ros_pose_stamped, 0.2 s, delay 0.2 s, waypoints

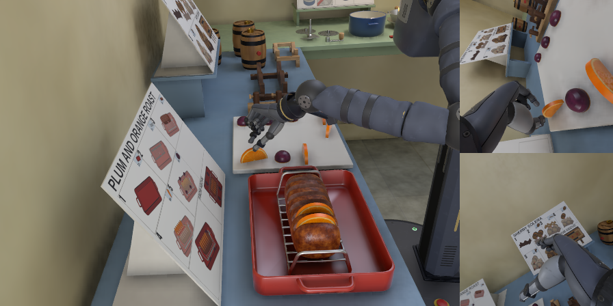R 480 -179 429, 42 84 -35, 90 -43 5, 96, tips 15 -12 123, 21 106 124, 4 106 125, -13 107 122, -28 104 102. L 518 291 68, 57 17 -81, -39 92 -8, 11, tips 15 -28 124, 16 -66 125, 7 -44 74, -10 -40 66, -22 -39 59. Base. Camera 412 1250 591, 15 -85 -50, -99 -14 -6
right_pose: {position: {x: 0.4805, y: -0.1790, z: 0.4293}, orientation: {x: -0.687, y: -0.450, z: -0.493, w: 0.286}}
right_gripper: {position: 0.0960}
right_thumb: {thumb_x: 0.0149, thumb_y: -0.0120, thumb_z: 0.1231}
right_index: {index_x: 0.0211, index_y: 0.1056, index_z: 0.1242}
right_middle: {middle_x: 0.0039, middle_y: 0.1063, middle_z: 0.1253}
right_ring: {ring_x: -0.0125, ring_y: 0.1067, ring_z: 0.1216}
right_little: {little_x: -0.0281, little_y: 0.1044, little_z: 0.1022}
left_pose: {position: {x: 0.5181, y: 0.2906, z: 0.0675}, orientation: {x: -0.203, y: 0.929, z: 0.022, w: 0.310}}
left_gripper: {position: 0.0114}
left_thumb: {thumb_x: 0.0152, thumb_y: -0.0283, thumb_z: 0.1243}
left_index: {index_x: 0.0156, index_y: -0.0655, index_z: 0.1253}
left_middle: {middle_x: 0.0066, middle_y: -0.0439, middle_z: 0.0745}
left_ring: {ring_x: -0.0100, ring_y: -0.0404, ring_z: 0.0657}
left_little: {little_x: -0.0216, little_y: -0.0389, little_z: 0.0594}
base: {forward: 0.0000, left: 0.0000, turn_left: 0.000}

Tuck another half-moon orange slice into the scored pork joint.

right_pose: {position: {x: 0.4806, y: -0.1789, z: 0.4292}, orientation: {x: -0.687, y: -0.450, z: -0.493, w: 0.286}}
left_pose: {position: {x: 0.5184, y: 0.2904, z: 0.0507}, orientation: {x: -0.199, y: 0.929, z: 0.021, w: 0.311}}
left_thumb: {thumb_x: 0.0153, thumb_y: -0.0282, thumb_z: 0.1243}
left_index: {index_x: 0.0156, index_y: -0.0658, index_z: 0.1253}
left_ring: {ring_x: -0.0100, ring_y: -0.0405, ring_z: 0.0657}
left_little: {little_x: -0.0213, little_y: -0.0388, little_z: 0.0593}
base: {forward: 0.0002, left: 0.0000, turn_left: 0.000}
